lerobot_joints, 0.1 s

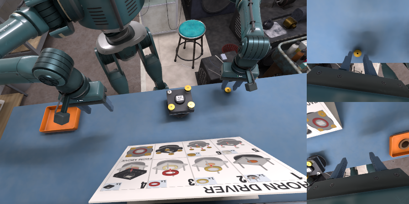R joints 102 47 -93 110 -80 94 -97, 426 -189 163, 0 -1 -100, -36 -93 1, 68. L joints 73 52 -76 89 80 -90 1, 504 300 33, -1 0 -100, -56 -83 1, 33. Torso joints 388. Base. Camera 705 -56 587, -45 8 -89, 41 90 -13
{"right_j1.pos": 102.5, "right_j2.pos": 47.4, "right_j3.pos": -92.7, "right_j4.pos": 109.8, "right_j5.pos": -80.3, "right_j6.pos": 93.5, "right_j7.pos": -96.7, "right_grip.pos": 62, "left_j1.pos": 72.7, "left_j2.pos": 51.5, "left_j3.pos": -76.3, "left_j4.pos": 88.6, "left_j5.pos": 79.7, "left_j6.pos": -89.9, "left_j7.pos": 1.5, "left_grip.pos": 30, "t1.pos": 388.4, "forward.pos": 0.0, "left.pos": 0.0, "turn_left.pos": 0.0}

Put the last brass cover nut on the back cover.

{"right_j1.pos": 102.5, "right_j2.pos": 47.4, "right_j3.pos": -92.7, "right_j4.pos": 109.8, "right_j5.pos": -80.3, "right_j6.pos": 93.5, "right_j7.pos": -96.7, "right_grip.pos": 62, "left_j1.pos": 72.7, "left_j2.pos": 51.3, "left_j3.pos": -76.3, "left_j4.pos": 88.2, "left_j5.pos": 79.6, "left_j6.pos": -89.8, "left_j7.pos": 1.1, "left_grip.pos": 30, "t1.pos": 388.4, "forward.pos": -0.1, "left.pos": 0.0, "turn_left.pos": 0.0}
